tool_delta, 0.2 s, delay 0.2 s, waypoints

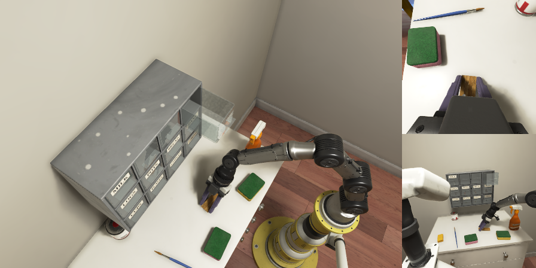R 29 1069 337, -34 87 -37, -74 0 67, 35. Camera 1090, 1 85 52, 100 -1 0

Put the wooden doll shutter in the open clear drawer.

R547486384477511516490
